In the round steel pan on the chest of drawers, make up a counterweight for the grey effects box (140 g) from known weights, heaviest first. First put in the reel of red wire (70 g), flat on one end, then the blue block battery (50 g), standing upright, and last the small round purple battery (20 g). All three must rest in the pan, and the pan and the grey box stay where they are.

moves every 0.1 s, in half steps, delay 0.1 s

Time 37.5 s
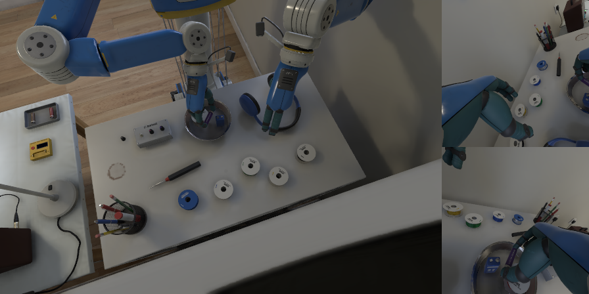C570 R487657339525596489462500408030t515515624i515574625m507545563e404601348 L528627325500600500525500597069t515495625i521411625m504411625e588607406

R507514512500498500500
hold
hold
hold
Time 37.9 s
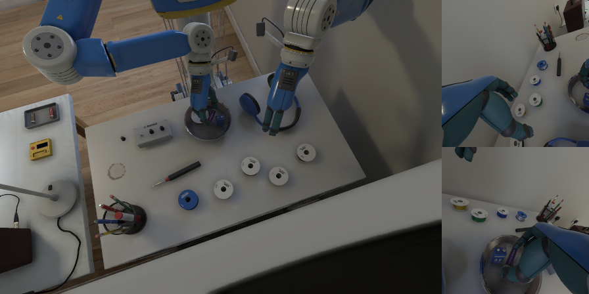C570 R489660341525596490463500407030t515515624i515574625m507545563e407600347 L528628325500600500525500597069t515495625i521411625m504411625e588608406

R499496503
hold
hold
R501496502
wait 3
R498510501
R498524501
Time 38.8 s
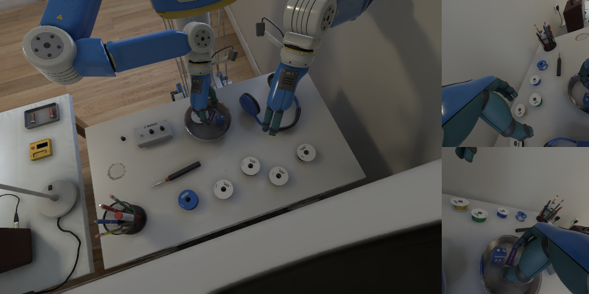C570 R489659341525596490463500407030t515515624i515574625m507545563e408600347 L528628325500600500525500597069t515495625i521411625m504411625e588608406

R498532501
R499530503
R499524503
R499516503
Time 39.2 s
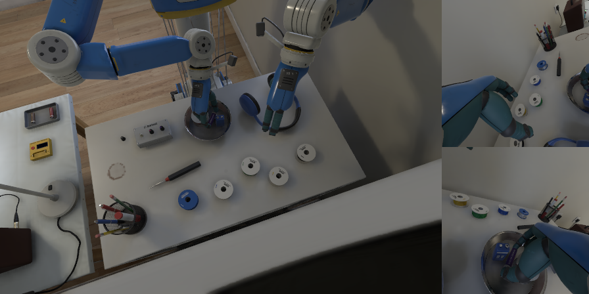C570 R489665341525596490463500407030t515515624i515574625m507545563e408603348 L528628325500600500525500597069t515495625i521411625m504411625e588608406

R498508501
hold
hold
hold
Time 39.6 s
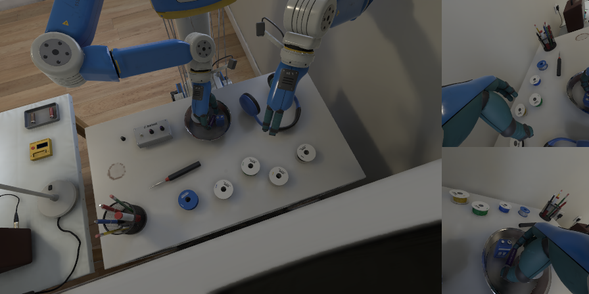C570 R489668341525596490463500407030t515515624i515574625m507545563e408604348 L528627325500600500525500597069t515495625i521411625m504411625e588608406

Rt500507499i501493499
Rt499500500i500499500
R499498503t500498500i500502500
Rt500496500i500504500
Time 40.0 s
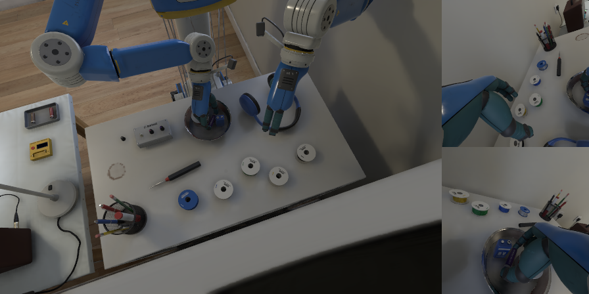C570 R489668341525596490463500407031t515514624i515574625m507545563e408604348 L528628325500600500525500597069t515495625i521411625m504411625e588608406

Rt500493500i500510500m500499503
Ri500509500m500499507
Rt500499500i500506500m500498507
Ri500501500m500500506
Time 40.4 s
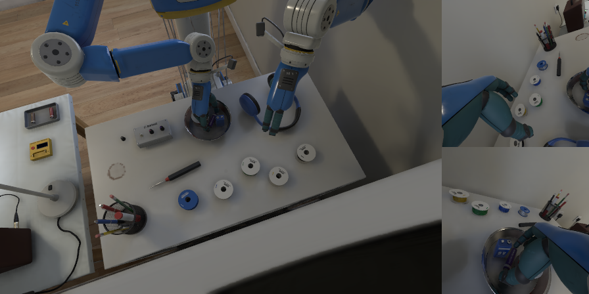C570 R489668341525596490463500407041t515507624i515583625m507544566e408605348 L528628325500600500525500597069t515495625i521411625m504411625e588608406

R499486503m500500505
R499468503
R495450498t500493500i500507500
R488440495
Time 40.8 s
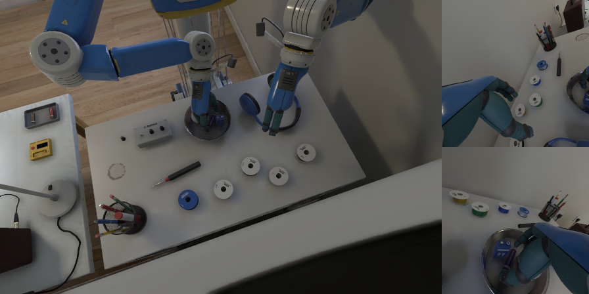C570 R489665341525596490463500407040t515509624i515584625m507543573e408603348 L528628325500600500525500597069t515495625i521411625m504411625e588608406

R473432488
R453426478
R438422471m500500501
R429424469
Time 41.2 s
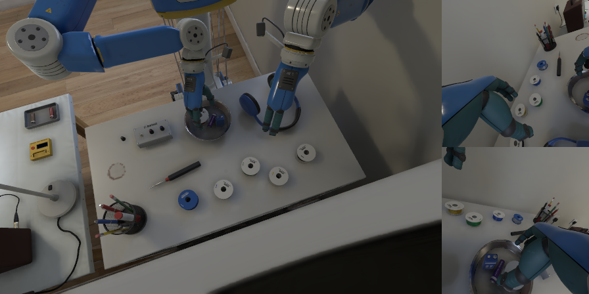C570 R484653339525596490463500407050t515502624i515591625m507543574e401595349 L528628325500600500525500597069t515495625i521411625m504411625e588608406

R424426467
R422430464
R425438465
R431448468
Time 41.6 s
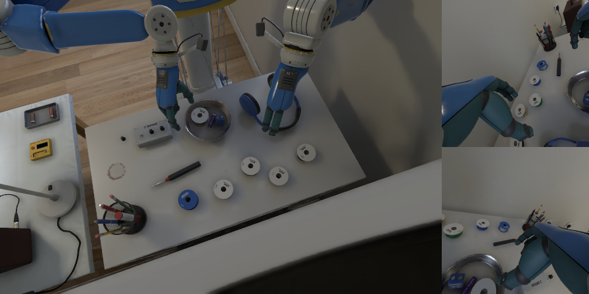C570 R469639331525596490463500407051t515502624i515591625m507543574e384583356 L528628325500600500525500597069t515495625i521411625m504411625e588608406

R441464474
R457486481
R475500489
R490502494
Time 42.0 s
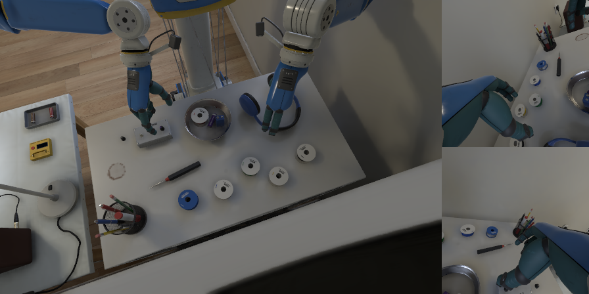C570 R457632325525596490463500407051t515502624i515591625m507543574e372577366 L528627325500600500525500597069t515495625i521411625m504411625e588608406

hold
hold
hold
hold
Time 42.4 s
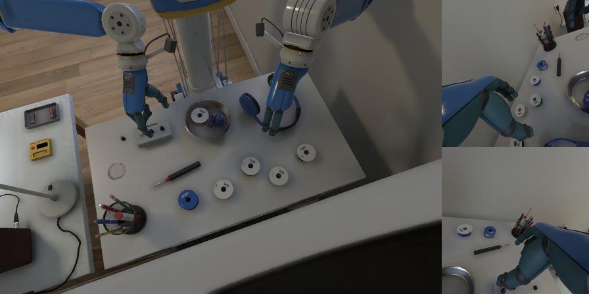C570 R456632324525596490463500407051t515502624i515591625m507543574e371576367 L528628325500600500525500597069t515495625i521411625m504411625e588608406

hold
hold
hold
hold
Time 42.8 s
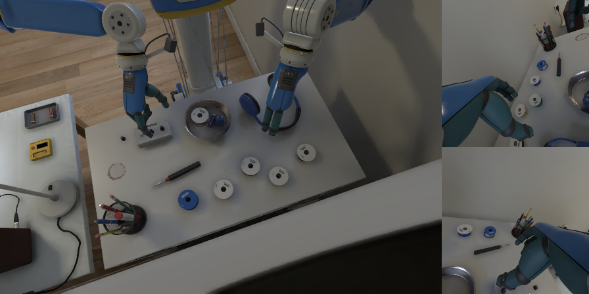C570 R456632324525596490463500407051t515502624i515591625m507543574e371576367 L528627325500600500525500597069t515495625i521411625m504411625e588608406

hold
hold
hold
hold
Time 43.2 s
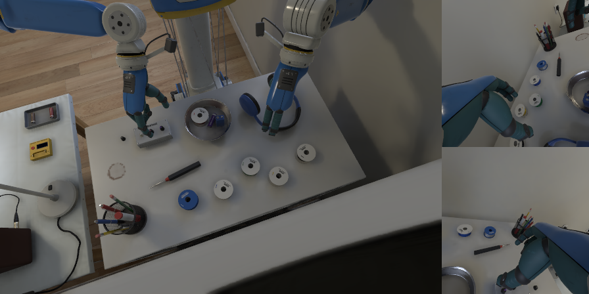C570 R456632324525596490463500407051t515502624i515591625m507543574e371576367 L528628325500600500525500597069t515495625i521411625m504411625e588608406

done
